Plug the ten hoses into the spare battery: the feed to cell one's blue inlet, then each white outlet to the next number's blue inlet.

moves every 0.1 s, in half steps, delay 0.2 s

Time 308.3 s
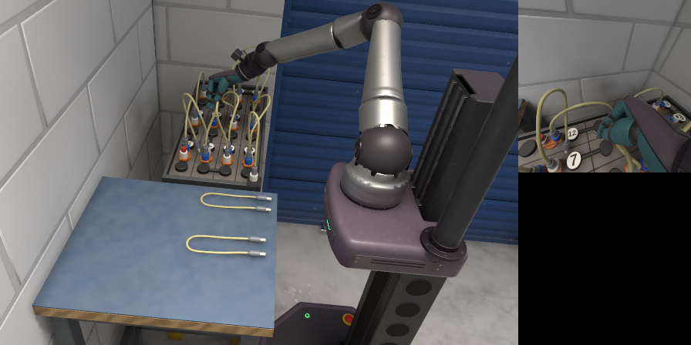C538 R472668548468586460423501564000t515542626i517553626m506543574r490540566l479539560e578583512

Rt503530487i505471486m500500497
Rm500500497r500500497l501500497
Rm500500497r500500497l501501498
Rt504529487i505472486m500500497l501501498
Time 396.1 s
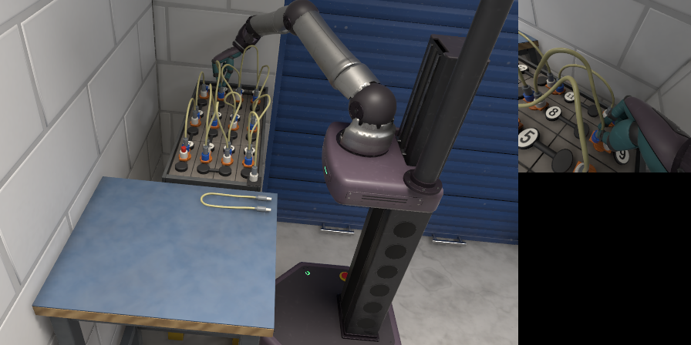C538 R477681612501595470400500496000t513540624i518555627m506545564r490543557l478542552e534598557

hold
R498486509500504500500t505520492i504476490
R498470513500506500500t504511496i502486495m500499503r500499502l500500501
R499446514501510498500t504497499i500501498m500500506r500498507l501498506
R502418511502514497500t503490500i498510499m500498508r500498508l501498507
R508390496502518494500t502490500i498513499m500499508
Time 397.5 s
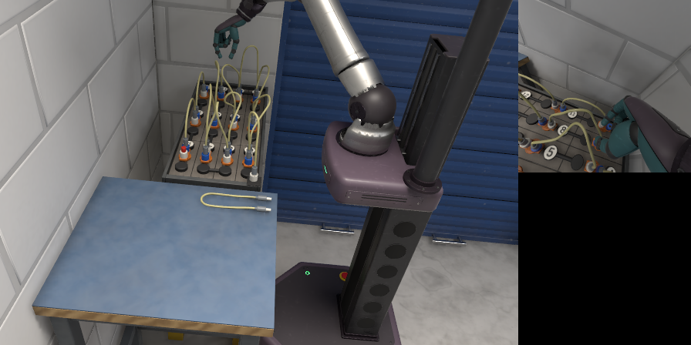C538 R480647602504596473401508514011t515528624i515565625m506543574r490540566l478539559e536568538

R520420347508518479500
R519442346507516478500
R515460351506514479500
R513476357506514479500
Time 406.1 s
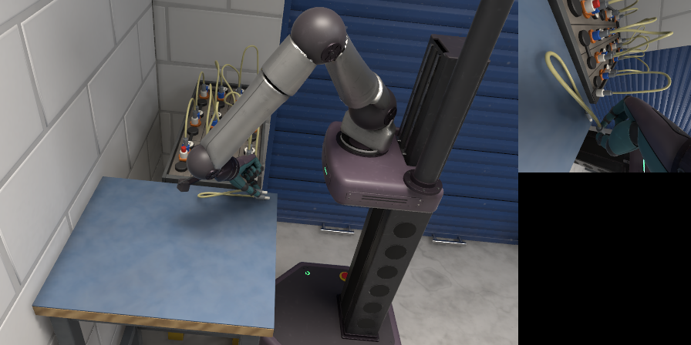C538 R509680465564577501500499600002t515535624i516559625m507545563r490543556l478542551e530567442

R451392538487486538500
R440376550483486542500
R433366559479484547500
R428366576478484549500
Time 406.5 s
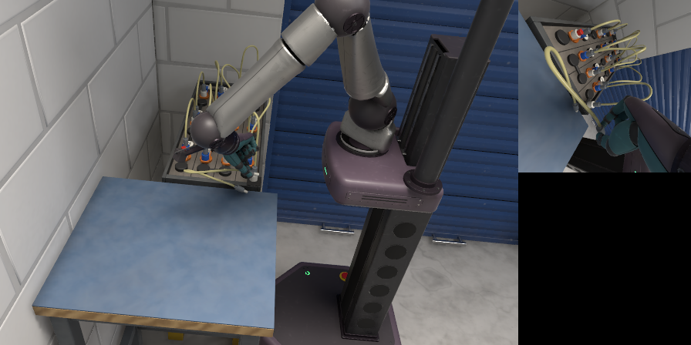C538 R502667469552586500495503600002t515535624i516559625m507545563r490543556l478542551e540556449

R427372593479484552500
R428384611480486550500
R432396626481486548500
R437412640483488542500
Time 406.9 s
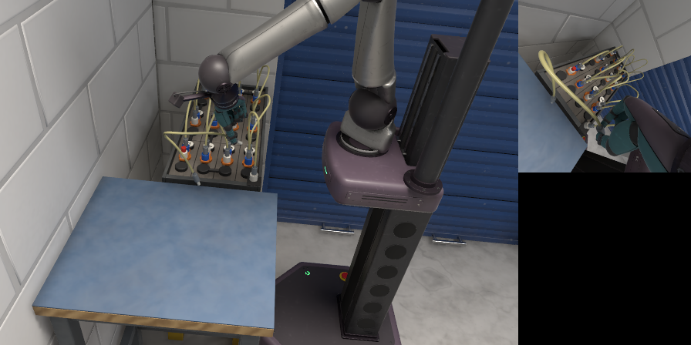C538 R491648479530595493484512598002t515535624i516559625m507545563r490543556l478542551e555544465

R441426651484490541500
R445440662487494538500t503517494
R449450667489496534500
R456462665491496531500
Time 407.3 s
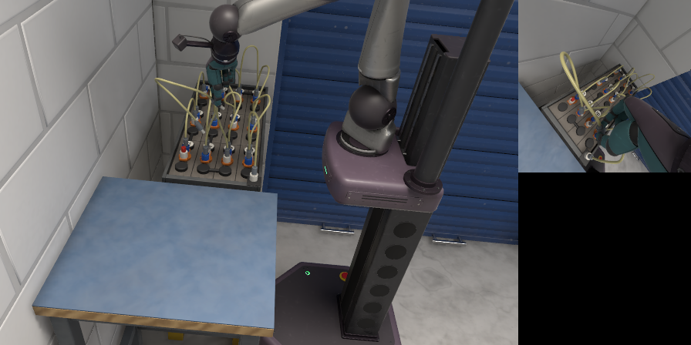C538 R480635495510598485476517596002t515535624i516559625m507545563r490543556l478542551e565539477

R462472659492498527500
R467482650495498524500
R471488641496500519500
R473492635497500518500
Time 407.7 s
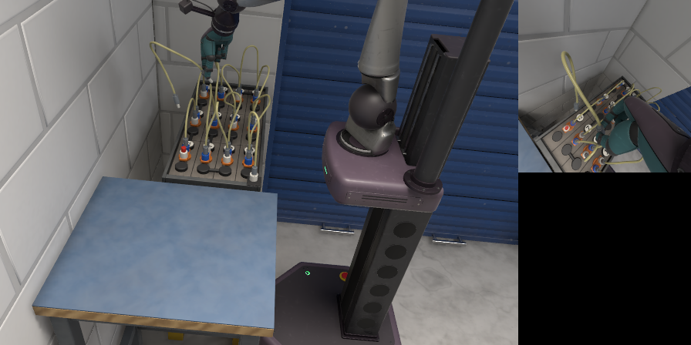C538 R472627519494597479470519594002t516535624i516559625m507545563r490543556l478542551e564539481

R475494632497500518500
R478498632495500516500
R479502630495500516500
R481504624496500515500
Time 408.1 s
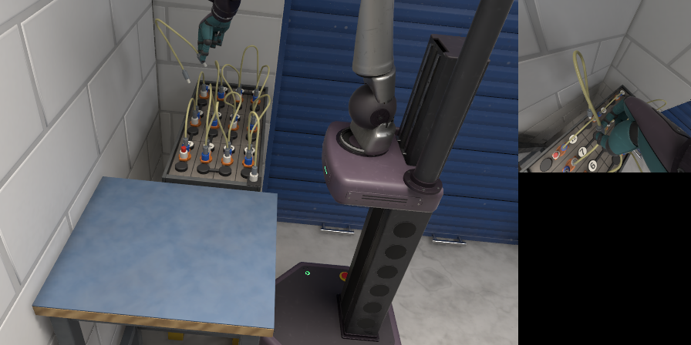C538 R466625540484596475468518593002t516535624i516559625m507545563r490543556l478542551e555541484

R482506617498502516500
R485508609498502516500
R488512606498502516500
R489516604499502514500
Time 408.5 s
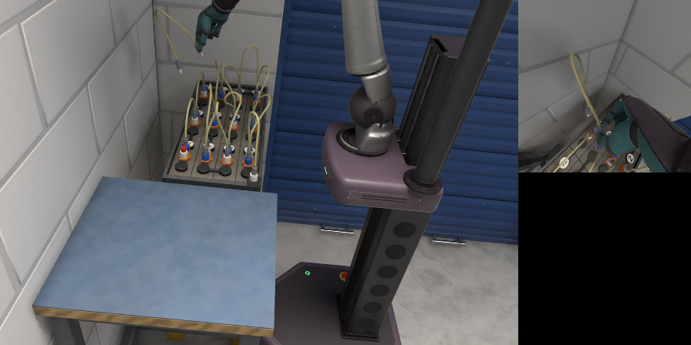C538 R462626561476593473466518592002t516535624i516559625m507545563r490543556l478542551e546544492

R488520609499502514500
R489530620500502517500
R491542631500504520500
R496558638502506521500
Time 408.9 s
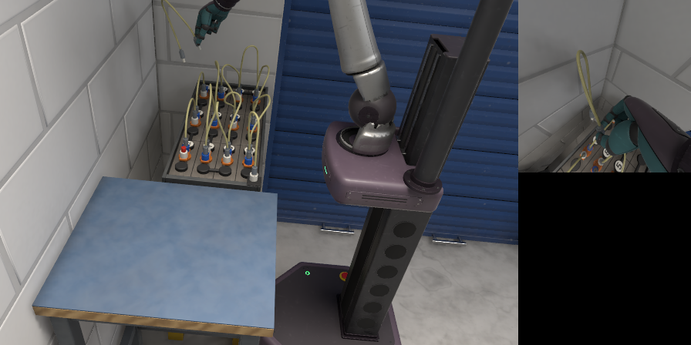C538 R459628577469591472465516592002t516535624i516559625m507545563r490543556l478542551e540548502

R501572634503506522500
R508588622506508522500
R515602606509508522500
R519620594510510520500
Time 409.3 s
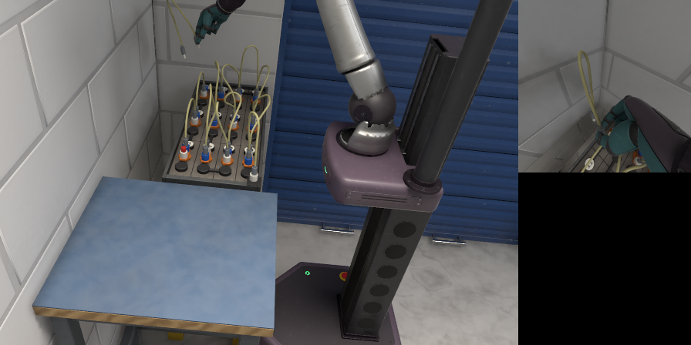C538 R457636597460587473466513593002t516535624i516559625m507545563r490543556l478542551e536556518

R520634583511510516500
R519640567512510511500
R514636551510510507500
R510620530509508502500
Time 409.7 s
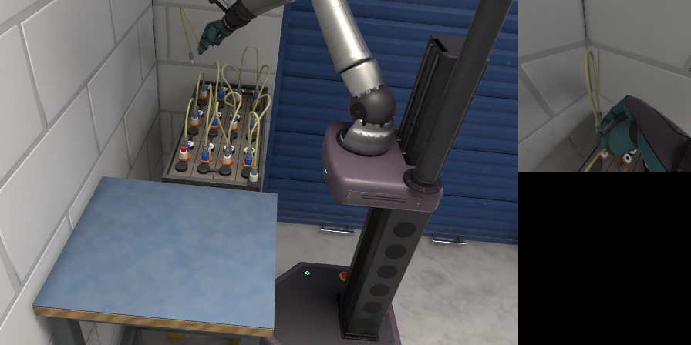C538 R458650612451584477468507594002t516535624i516559625m507545563r490543556l478542551e538565535

R506602515507506498500
R503576502505504496500
R502556497504502495500
R502532494
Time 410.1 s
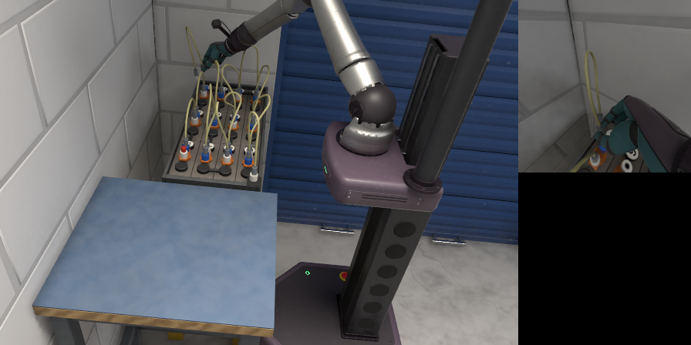C538 R460670620447583483472501596002t516535624i516559625m507545563r490543556l478542551e542576549

hold
hold
hold
hold
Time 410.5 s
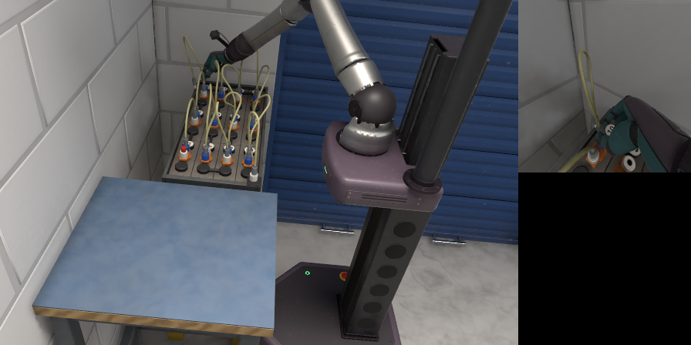C538 R460679621449585486473500596002t516535624i516559625m507545563r490543556l478542551e542580552

R501498498
hold
R501500498501500498500
R502502497502500497500
R502506497503500492500
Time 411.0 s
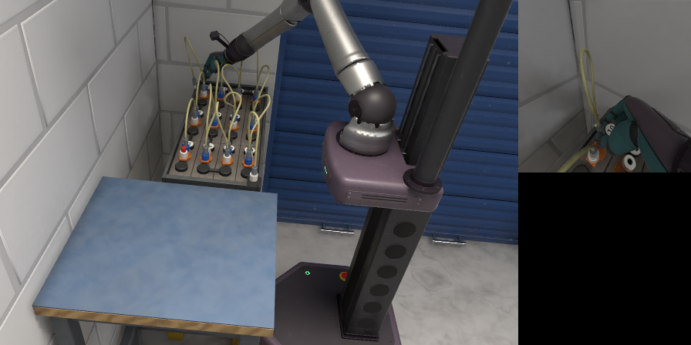C538 R460679620449585486473500596002t516535624i516559625m507545563r490543556l478542551e542580552

R505506496503500492500
R502504497503500492500
hold
hold
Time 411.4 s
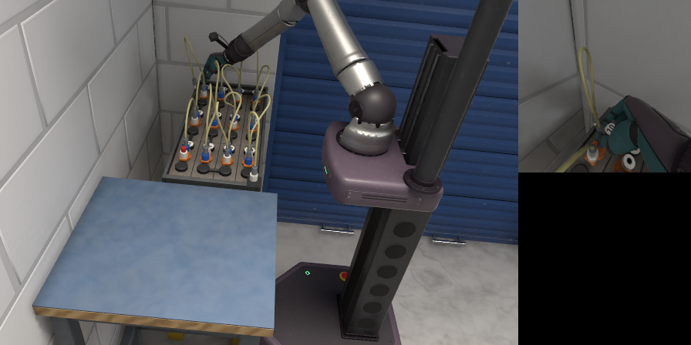C538 R460681620452586487473500596002t516535624i516559625m507545563r490543556l478542551e540580551

hold
hold
R504498498
hold
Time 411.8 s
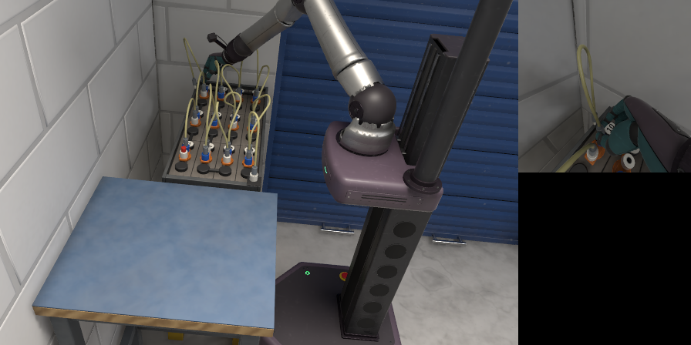C538 R460681620453587487473500596002t516535624i516559625m507545563r490543556l478542551e538580549

hold
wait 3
R502498494
hold
hold
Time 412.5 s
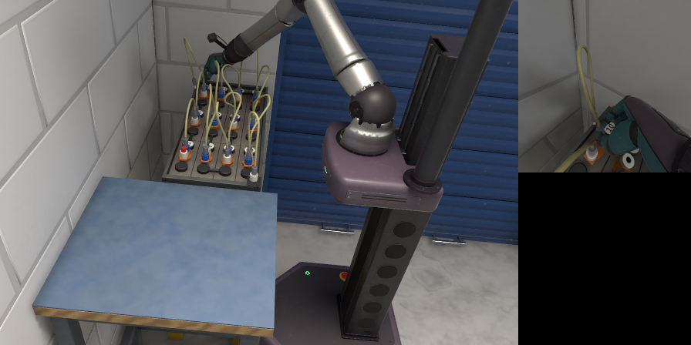C538 R461681620453588487473500596002t516535624i516559625m507545563r490543556l478542551e538580549

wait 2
R501500498
R500502500
R500506500
R502506501
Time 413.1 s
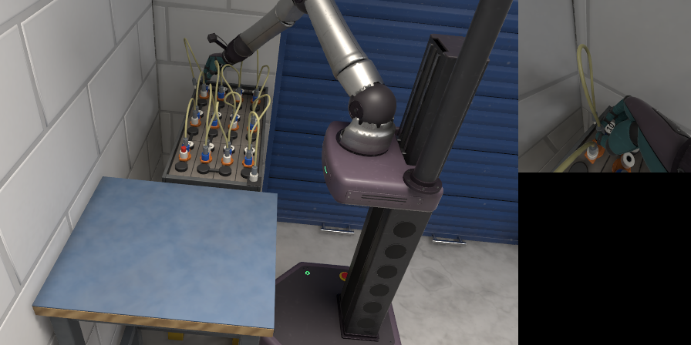C538 R461681620453588487473500596002t516535624i516559625m507545563r490543556l478542551e538580549

R507504500
R514502501
hold
R511498498
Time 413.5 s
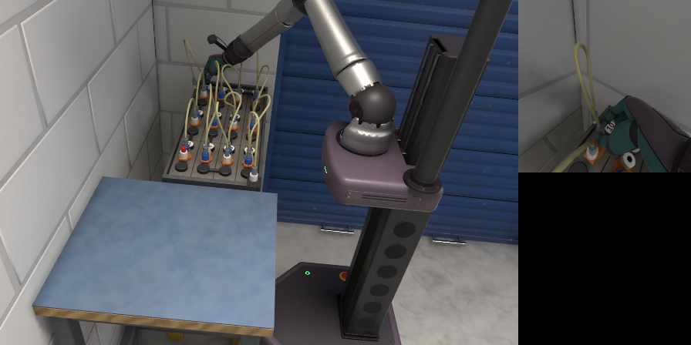C538 R461682620453588487473500596002t516535624i516559625m507545563r490543556l478542551e538581550

hold
hold
hold
hold
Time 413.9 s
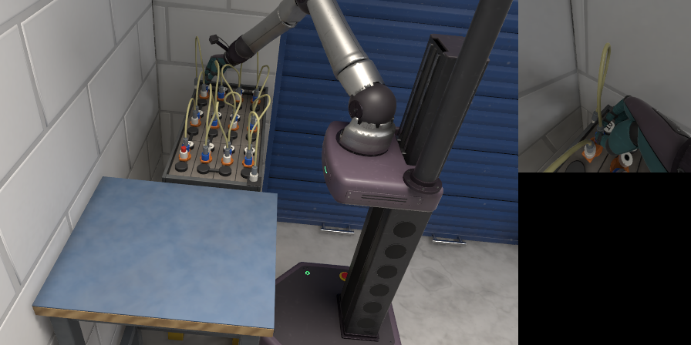C538 R462682620453587487473499596002t517535624i516559625m507545563r490543556l478542551e540580551

hold
hold
hold
hold
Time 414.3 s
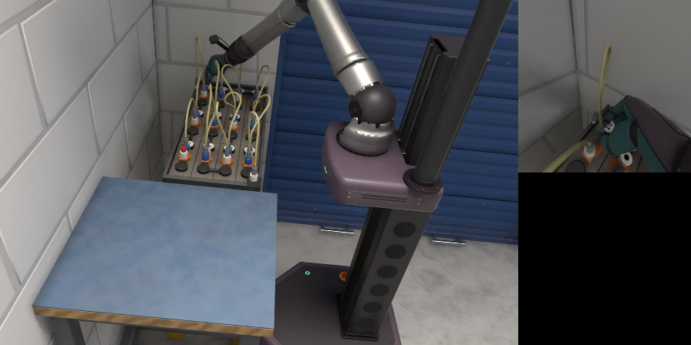C538 R462682620453587487473499596002t517535624i516559625m507545563r490543556l478542551e540580551

hold
R504500498
R504504498t501516494
R504510498
R502512497
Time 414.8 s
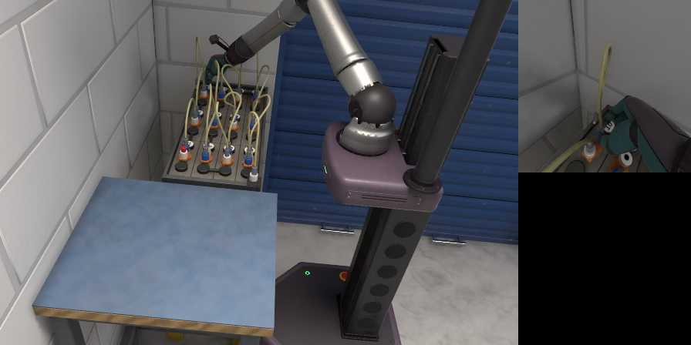C538 R462682620453587487473499596002t517535624i516559625m507545563r490543556l478542551e540580551

R502514497
R502516497
R502520497
R502520497
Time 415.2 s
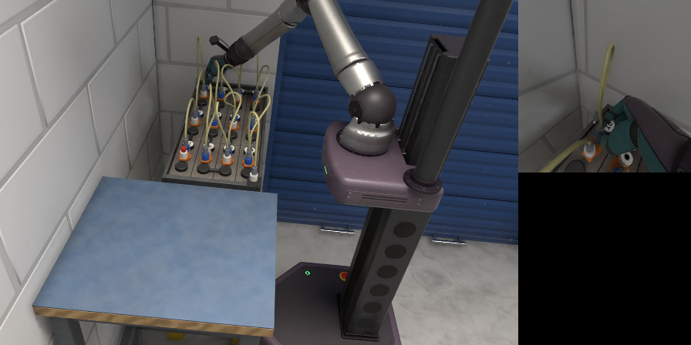C538 R462683620453587488473499596001t517536624i517559625m507545563r490543556l478542551e541581552

R504520495
hold
hold
Rt498515495i502483493
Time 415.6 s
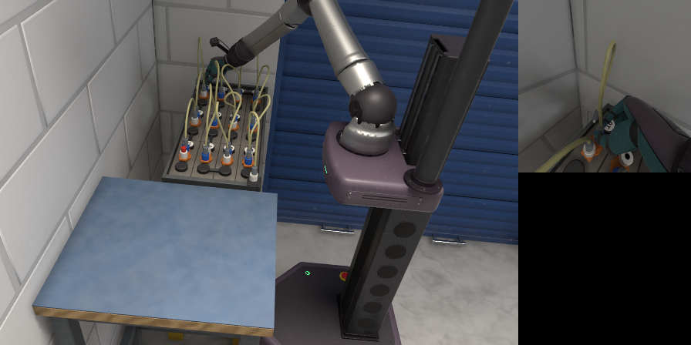C538 R462684620453587488473499596001t518536623i517559625m507545563r490543556l478542551e542582553

hold
hold
hold
R499510494t497514495i503484494
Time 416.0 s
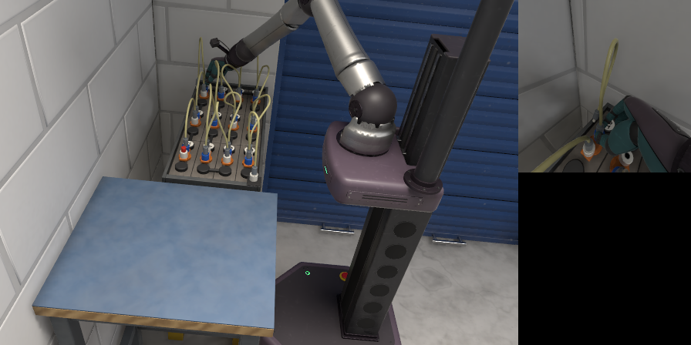C538 R462685620453587488473499596001t519536623i516559625m507545563r490543556l478542551e543583554

R501502496t498507498i501492498
R500492497500500500500t500499500i500501500
R498480496t500498500i499502500
R497470498
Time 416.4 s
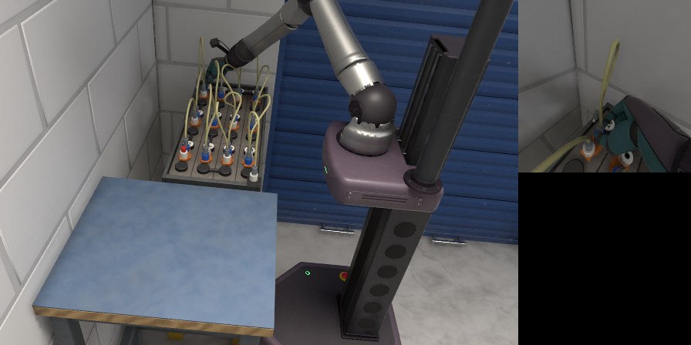C538 R462685620453587488473499596002t518535624i516559625m507545563r490543556l478542551e542583554

R494460498499500502500
R496460499e465478463
R497470500e470484470
Rt500499500m500500501e477492480
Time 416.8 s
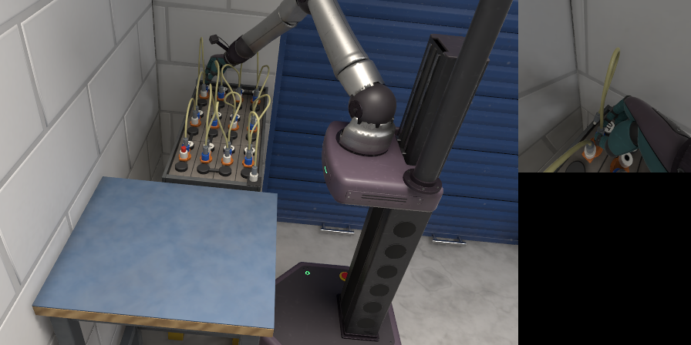C538 R462682620453587488473499596005t518533624i515562625m507545563r490543556l478542551e541580551

R500490500500500500500t499498500i500501500m500498504r500499502l500500503e490498493
Rt498497500i500502500m500499507r500498506l501498505e497498498
Rt498498501m500500505r500498504l501498506
Rt498498501m500500503r500498506l500499503
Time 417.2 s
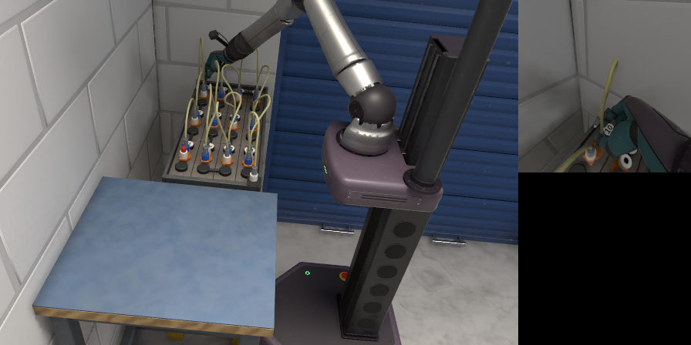C538 R461679621453587487473500596006t518532624i515562625m507543565r490543557l478542553e537578548

Rt498503501i500497501m499500506r500499506l500499504
Rt499505500
Rt499506500i500495500r500500502
Rt500506500i501493500
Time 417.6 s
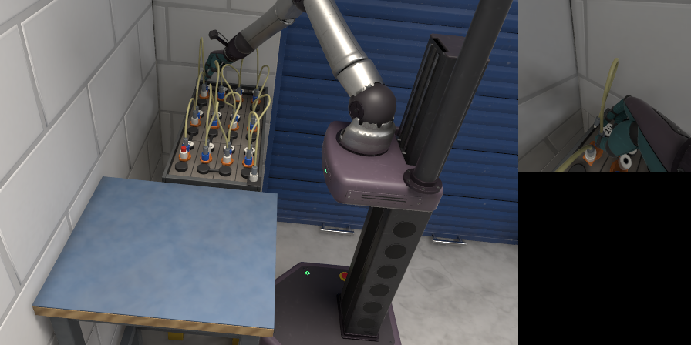C538 R461679621453587487473500596008t516531625i515563625m506543571r490540564l478540557e537578548

Rt500505500i501494500
Rt500505500i501494500
Rt500501500i501493499
Rt500501499i501492498
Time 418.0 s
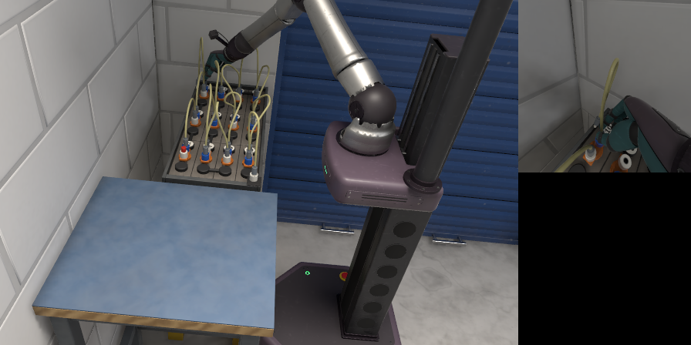C538 R461679621453587487473500596000t515537625i516556626m506543575r490540566l478539560e537578548

Rt500505499i500495499
Rt500513496i501490496m501500498r500500499l501500499
R502502497m501500497r500500497l501500498
R501508496m500500497l501500497
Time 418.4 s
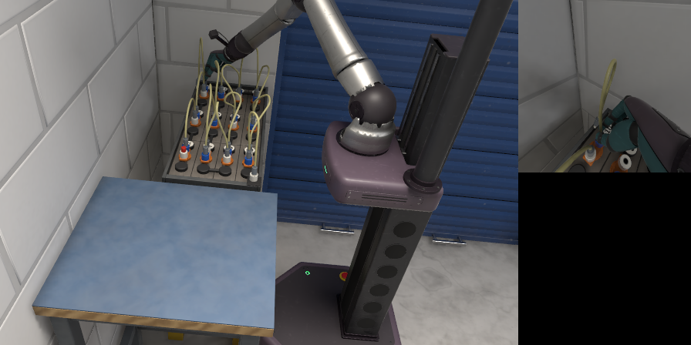C538 R461678621453587487473500596000t515536625i516554626m506543575r490540566l478539560e537578548

R502516494t501515496i502491497m500500497r500500497
R502524494r500501498
R503534492m500500498l500501499
R503544492t500515496
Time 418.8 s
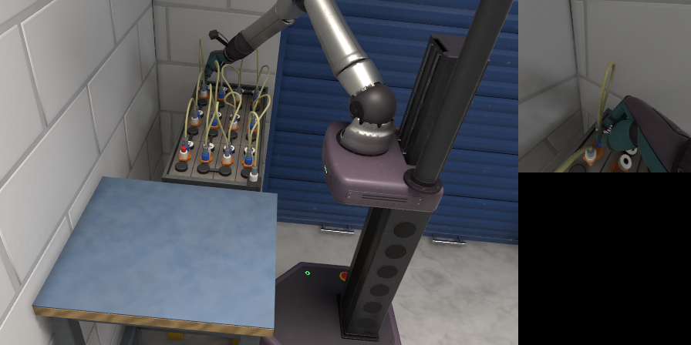C538 R461679621452587487473499596000t515536626i517552626m506543571r490540563l479539557e537578548

R502552491
R502556491i501490497
R500556490t500517495i501489496r500500499
Rt499518494i501487495m500500499l500500499
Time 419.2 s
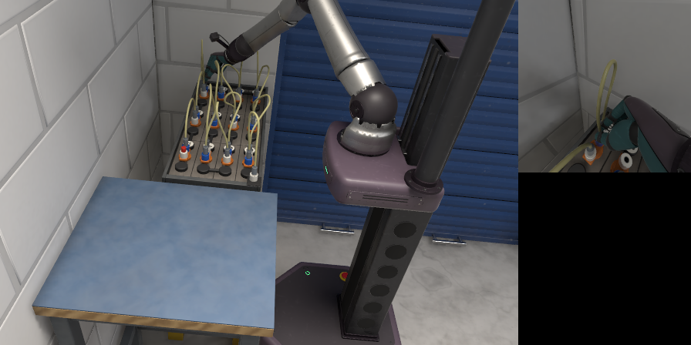C538 R462680620452587488473498596000t517535626i518552626m506543569r490541562l479540556e540580551

R500544490t498514496i500489496
R499530492
R499516494
R500504497
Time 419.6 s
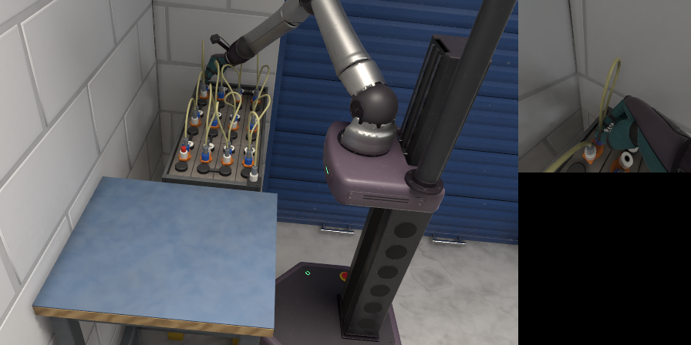C538 R462681620451586488474498596000t518537626i517555627m506543568r490541561l479540555e542581553

R500496497
R501494498t499515495i502486495
Rt500516495i503484495
R501496498
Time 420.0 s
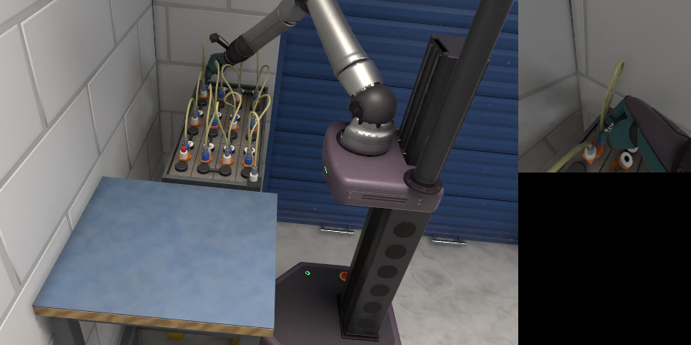C538 R462681620452587487473499596000t516537626i516555627m506543568r490541561l479540555e540580550

Rt500518494i503482494m500501498r500501499l500500499
Rt500517494i502483494r500501498l500501498
Rt500516495i502486495m500500497r500501497
Rm500500497l500501498
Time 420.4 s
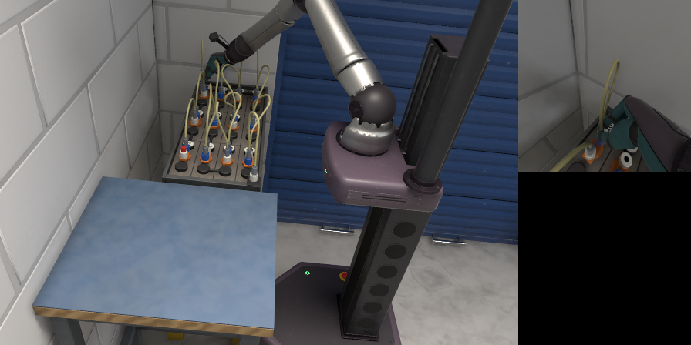C538 R462681620453587487473500596000t516537626i516554626m506544567r490541560l478540555e538579549

Rt500516495
R501496496501498498500t500511496i501492497m500500501r499500500l501500500
R500492497500496497500t499501498i499502499m500500506r500500502l501498503
R500490497501494496500t499494498i498510499r500499507l501498506
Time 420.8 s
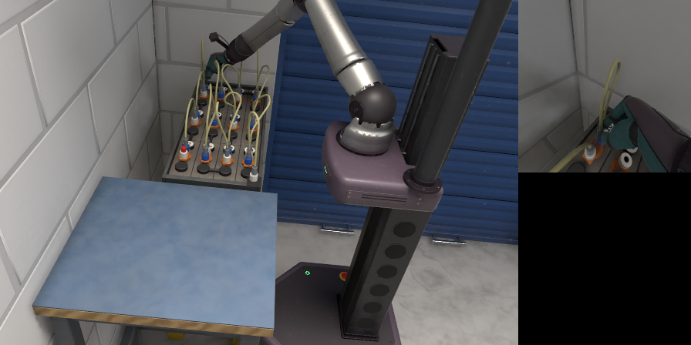C538 R462681621453587487473500596000t516536626i517554626m506544564r490542558l478541552e538579549

R502490497500492493500t499493499i498512499m500500506
R506490499499492492500i499511498m500500505l500499504
R507492500496492489500i499505500m500500502r500500502l500500502
R508492506492492487500t500499500m500500502
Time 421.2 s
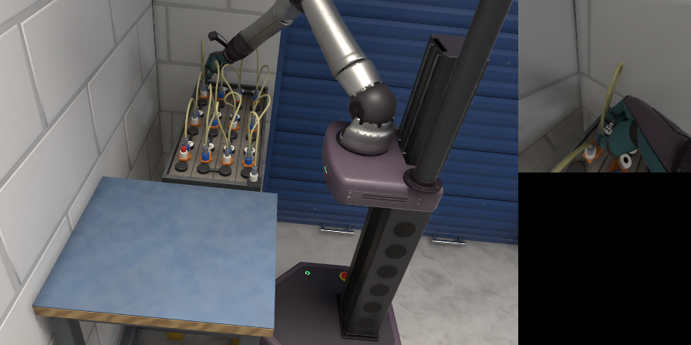C538 R461680620455588486470500595007t515531624i516562625m506544571r490541564l479539558e536579547

R509492512489494484500
R510494517486496485500
R510496520485498486500
R509498524487500488500
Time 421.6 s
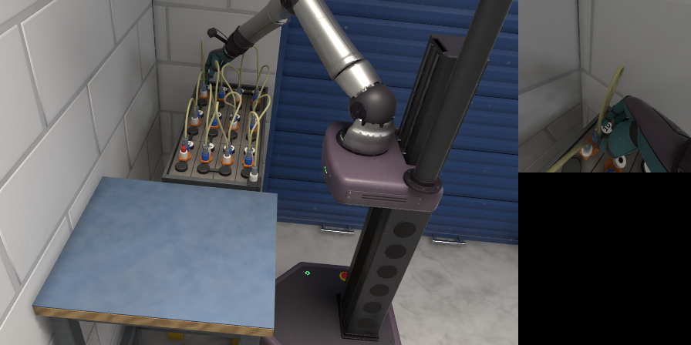C538 R463679621462590480467506594011t515529625i515565626m506544574r490541565l479539559e530580544

R507502528486502489500
R501506531484502491500
R494512531483502492500
R488516529485502496500
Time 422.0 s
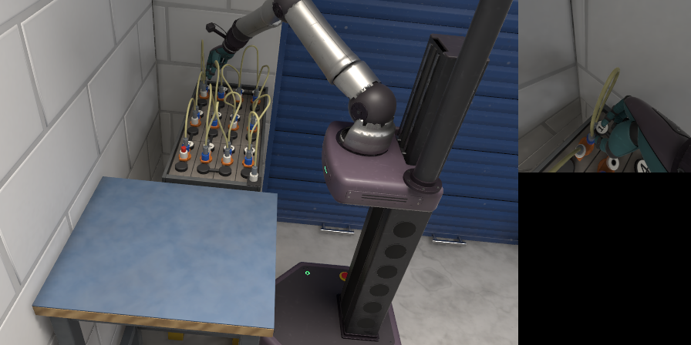C538 R464679625468591473467516593011t515529625i515565626m506544574r490541565l479539559e525585543

R485520524487502498500
R480520513490502500500
R478522506492500501500
R476520499
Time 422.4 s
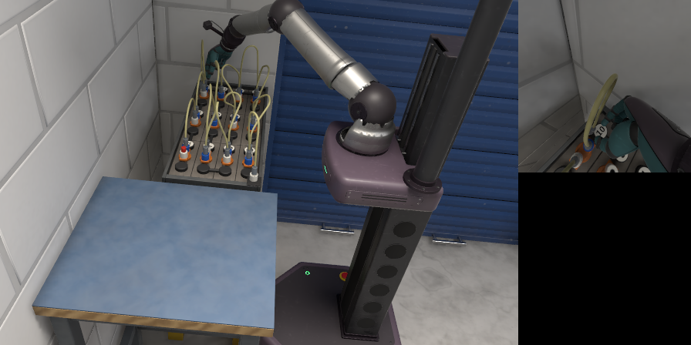C538 R462681629470590467469523592011t515529625i515565626m506544574r490541565l479539559e523594547

R478518496
R484512495
hold
hold
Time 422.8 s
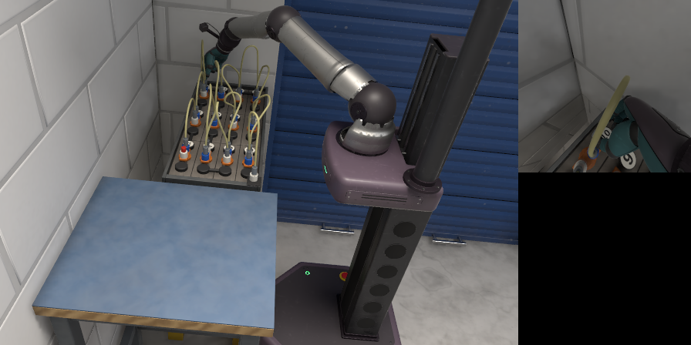C538 R458685630470588464469527591011t515529625i515565626m506544574r490541565l479539559e522601549

hold
hold
R501498496t500506500i501494500
hold
R502496494t500506500i501493500
